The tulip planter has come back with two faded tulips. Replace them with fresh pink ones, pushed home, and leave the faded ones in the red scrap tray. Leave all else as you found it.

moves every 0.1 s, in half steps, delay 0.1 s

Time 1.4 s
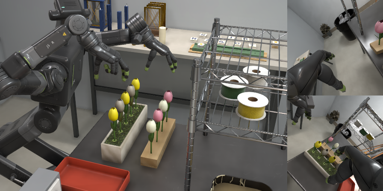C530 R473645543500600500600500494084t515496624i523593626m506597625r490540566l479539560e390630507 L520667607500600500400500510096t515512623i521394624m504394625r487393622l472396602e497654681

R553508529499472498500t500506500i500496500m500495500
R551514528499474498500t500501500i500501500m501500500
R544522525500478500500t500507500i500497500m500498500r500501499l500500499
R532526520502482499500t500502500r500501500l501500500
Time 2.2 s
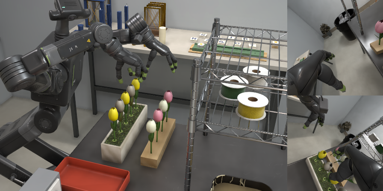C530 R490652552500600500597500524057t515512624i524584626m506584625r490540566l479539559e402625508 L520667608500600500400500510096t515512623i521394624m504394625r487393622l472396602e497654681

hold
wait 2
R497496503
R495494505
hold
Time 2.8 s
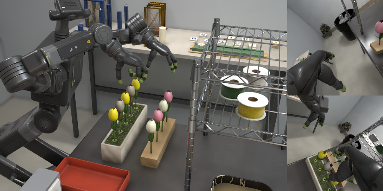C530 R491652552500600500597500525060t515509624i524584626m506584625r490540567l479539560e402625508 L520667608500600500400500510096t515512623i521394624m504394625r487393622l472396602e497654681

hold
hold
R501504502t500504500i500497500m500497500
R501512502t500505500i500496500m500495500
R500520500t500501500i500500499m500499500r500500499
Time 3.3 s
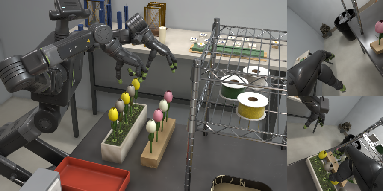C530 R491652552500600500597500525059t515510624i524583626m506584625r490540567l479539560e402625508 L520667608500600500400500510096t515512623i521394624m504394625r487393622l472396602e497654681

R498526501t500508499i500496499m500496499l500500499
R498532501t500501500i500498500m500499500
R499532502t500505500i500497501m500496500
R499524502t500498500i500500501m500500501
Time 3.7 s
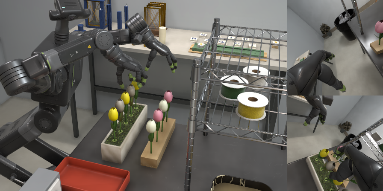C530 R491658552500600500597500525048t515516624i524579625m506579625r490540566l478539559e402628506 L520667608500600500400500510096t515512623i521394624m504394625r487393622l472396602e497654681

R499516502
Rm500501500
R497500503
hold
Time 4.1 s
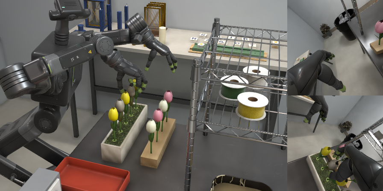C530 R491663552500600500597500525049t515515624i524579626m506579626r490540566l478539559e402629505 L520667608500600500400500510096t515512623i521394624m504394625r487393622l472396602e497654681

hold
Rt500503501i500497500m500497500
Rt500505501i500494500m500495500
Rt500505500i500494500m500495500
Rt500505500i500494500m500495500
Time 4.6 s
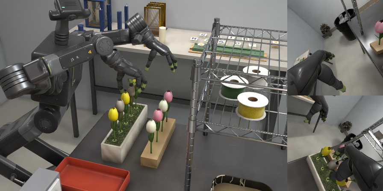C530 R491663552500600500597500525044t515517625i524576626m506576625r490540566l478539559e402630505 L520667608500600500400500510096t515512623i521394624m504394625r487393622l472396602e497654681

Rt500505500i500493500m500495500
Rt500504500i500493500m500495500
Rt500505500i500493500m500495500
Rt500505500i500498500m500495500
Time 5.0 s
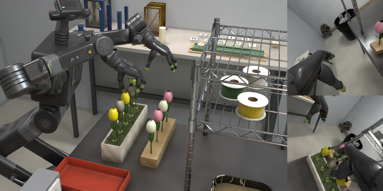C530 R491663552500600500597500525031t515523625i524568626m506570625r490540566l478539559e402630505 L520667608500600500400500510096t515512623i521394624m504394625r487393622l472396602e497654681

Rt500501500m500495500
Rt500505499i499494499m500498499
Rt501513496i499490497m500495497r500500498l501500498
Rt501517496i499489497m500493497r500500497
Rt501516496l501501497
Rt501516496r500500497
Ri498489497r500500497l500500498
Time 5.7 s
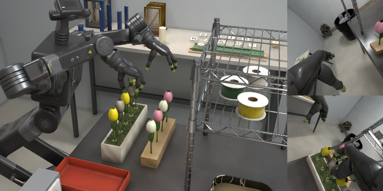C530 R491663552500600500597500525026t515525624i525566626m506566625r490540563l479539557e402630505 L520667608500600500400500510096t515512623i521394624m504394625r487393622l472396602e497654681

Rt501517496r500500497l500500498
Rr500500497l500500498
Rt502518495m500493497l500501498
R499496502i498488497r500501497l500501498
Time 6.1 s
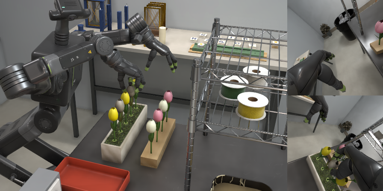C530 R491663552500600500597500525026t515525625i524566626m506566625r491540559l479540554e402630505 L520667608500600500400500510096t515512623i521394624m504394625r487393622l472396602e497654681

R499494502l500501498
R499490502t502519494
R499488502t502520494i498487496m499492497r499501499l500501499
R499486502t502522494i498486496m499491497
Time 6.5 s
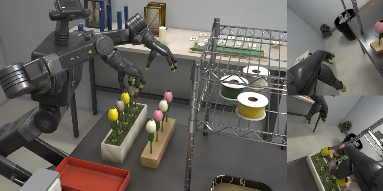C530 R491662552500600500597500524026t515525624i524566626m506566625r491541557l478541552e402629505 L520667607500600500400500510096t515512623i521394624m504394625r487393622l472396602e497654681

R497486503r499501499
R497486503m500492497r500502499
R499484502t502522493
R499482502
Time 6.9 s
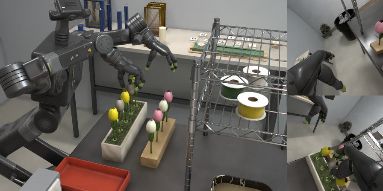C530 R491660552500600500597500525025t515525625i525565626m506565625r490543556l478542551e402629506 L520667608500600500400500510096t515512623i521394624m504394625r487393622l472396602e497654681

R499484502
hold
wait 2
R499498502
R499502502
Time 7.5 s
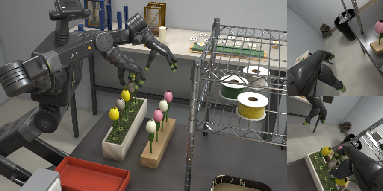C530 R491659552500600500597500525025t515525624i525565626m506566625r490543556l478542551e402628506 L520667608500600500400500510096t515512623i521394624m504394625r487393622l472396602e497654681

R499504502
R497504503
R497504503
R499504502
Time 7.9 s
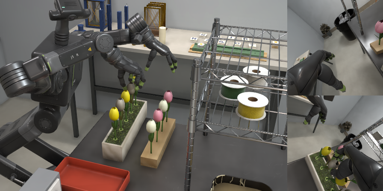C530 R491660552500600500597500525025t515526624i525565626m506566625r490543556l478542551e402628506 L520667608500600500400500510096t515512623i521394624m504394625r487393622l472396602e497654681

R498502501
R498502501
R497500503
R497500503
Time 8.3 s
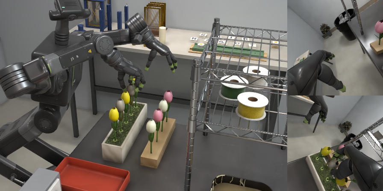C530 R491662552500600500597500525025t515526624i525565626m506566625r490543556l478542551e402629505 L520667608500600500400500510096t515512623i521394624m504394625r487393622l472396602e497654681

hold
R499496502
hold
hold
L490498503499504498500
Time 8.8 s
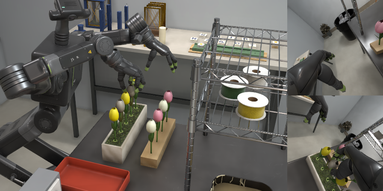C530 R491663552500600500597500525025t515526624i525565626m506566625r490543556l478542551e402630505 L520667608500600500400500510096t515512623i521394624m504394625r487393622l472396602e497654681

Rt503522493i497486495 L483498505497510497500e500492516
L476498504497516495500e499484527
L470498504496520493500e497480536
L463500502495524491500e497482534
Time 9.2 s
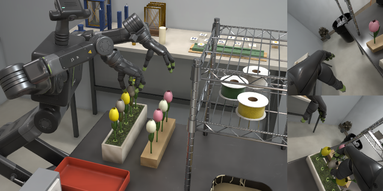C530 R491662552500600500597500525025t515526624i524565626m506565625r490543556l478542551e402630505 L517667608503600499402503518096t515512623i521394624m504394625r487393622l472396602e497653685

L463502502495526491500e496484532
L463502500496526493500e496486532
L460502498495526491500e497492528
L460504496495524491500e500502523
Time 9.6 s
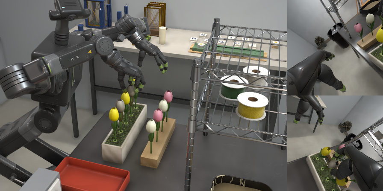C530 R491663552500600500597500525025t515526624i524565626m506566625r490543556l478542551e402630505 L509668607509599494407510536096t515512623i521394624m504394625r487393622l472396602e497649692

L460506496494526491500e500510516
L459506494494526491500e501514512
L456506491495526491500e503518505
L455508487495524491500e504518501
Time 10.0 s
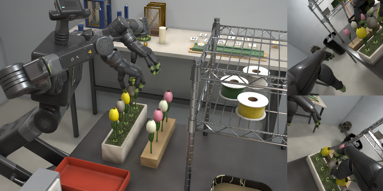C530 R491662552500600500597500525025t515526624i524565626m506566625r490543556l478542551e402629505 L501670605515598488417519552096t515512623i521394624m504394625r487393622l472396602e497650697

L452510484494524491500e503516497
L449512478493524489500e504514493
L445516473493524488500e504514482
L441518466491518488500
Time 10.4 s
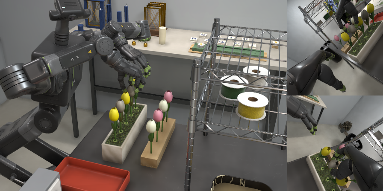C530 R491663552500600500597500525025t515526624i524565626m506566625r490543556l478542551e402630505 L491673601519596481429527565096t515512623i521394624m504394625r487393622l472396602e497654696

L442518460491512490500
L446520454492508492500
L449522449492504492500
L454522444492502494500
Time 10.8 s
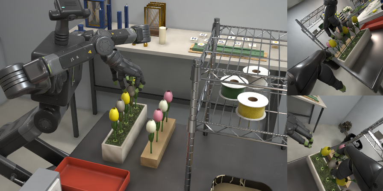C530 R491662552500600500597500525025t515526624i524565626m506566625r490543556l478542551e402630505 L480677591525593473438536569096t515512623i521394624m504394625r487393622l472396602e498656687

L459520440492502494500e487482429
L465520439493500496500e481456435
L467518438495500495500e475444436
L471520437495502497500e470454435
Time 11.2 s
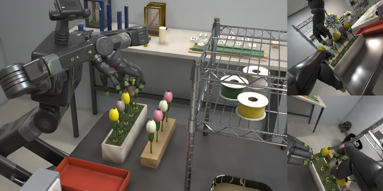C530 R491663552500600500597500525025t515526624i524566626m506566625r490543556l478542551e402629505 L472682577528591469439542567096t515512623i521394624m504394625r487393622l472396602e495652672

L475520436495502497500
L481522437497500497500
L487522435
L496520437e480514447
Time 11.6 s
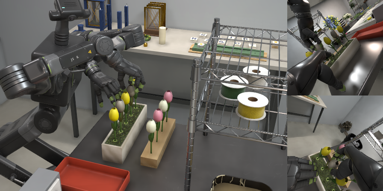C530 R491662552500600500597500525025t515526624i524565626m506566625r490543556l478542551e402629506 L467686565530589467441545567096t515512623i521394624m504394625r487393622l472396602e490647658

L505518443e483514459
L509514456e488512472
L509510471e490508480
L505504486
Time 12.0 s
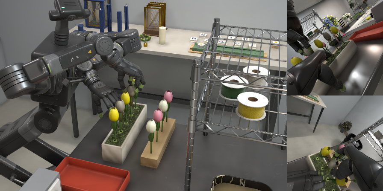C530 R491663552500600500597500525025t515526624i524566626m506566625r490543556l478542551e402629506 L468691551530589467441545567096t515512623i521394624m504394625r487393622l472396602e486650649

hold
hold
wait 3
L497496503
L497494505
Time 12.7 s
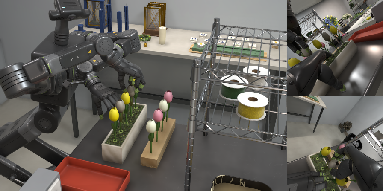C530 R491663552500600500597500525025t515526624i524566626m506566625r490543556l478542551e402629506 L469692550530589466441545567096t515512623i521394624m504394625r487393622l472396602e486651648

hold
hold
hold
L502504499
L506508498
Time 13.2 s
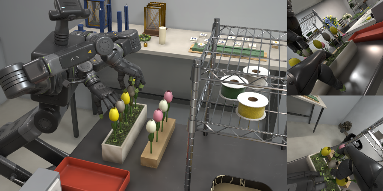C530 R491663552500600500597500525025t515526624i524566626m506566625r490543556l478542551e402629506 L468691550530589466441545567096t515512623i521394624m504394625r487393622l472396602e486650648

L506510500
L504508501
L501508502
L499506502
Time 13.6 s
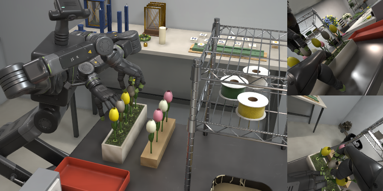C530 R491663552500600500597500525025t515526624i524565626m506566625r490543556l478542551e402629506 L470694549530589466441545567096t515512623i521394624m504394625r487393622l472396602e486652648

Rt504522493i497485495m501493497 L497506503
hold
L499502502
hold
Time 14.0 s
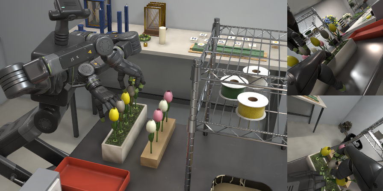C530 R491663552500600500597500525025t516526624i524566626m507566625r490543556l478542551e402629506 L470695550530589466441545567096t515512623i521393624m504394625r487393622l472396602e486653648

hold
Li500502501
hold
L499502502
R497492503 Li500503501
R497490503 L499502502
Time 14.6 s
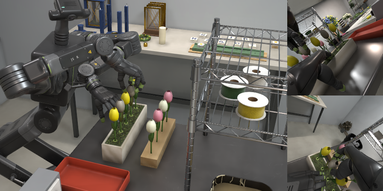C530 R491663552500600500597500525025t516526624i524566626m507566625r490543556l478542551e402629505 L470695550530589466441546567096t515512623i521392624m504393625r487393622l472396602e486653648

R499488502
R499484502
R499484502 Li500505502
R499490502t502522493m499494498
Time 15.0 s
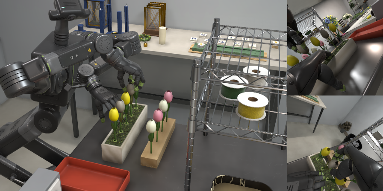C530 R491660552501600500597499525025t516525624i524566626m507566625r490543556l478542551e402629506 L470695550531589466441546567096t515512623i521392623m504393625r487393622l472396602e486653648

R501494502
R501492502t501516496i498488497m500497500 Li500506502m500501500
R499490502m500497499
hold
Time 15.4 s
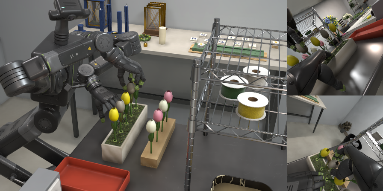C530 R491659552500600500597500525026t515526624i523566626m506566625r490543556l478542551e402628506 L470695550531589466441546567096t515512623i521393624m504393625r487393622l472396602e486653648

R499496502 Li500506502
Li500507502m500501500
Lm500501501
R499496502
R499492502
R499486502 Li501507502m500501500
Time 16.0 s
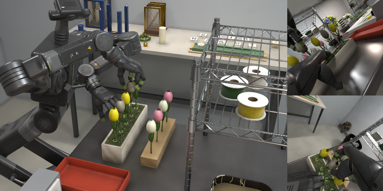C530 R491659552500600500597500525026t515525624i523566626m506566625r490543556l478542551e402627507 L470695549531589466441546566096t515512623i521393624m504393626r487393622l472396602e486653648

R499478502
R499472502 Li500508503
R499468502
R498468501 Li500508502
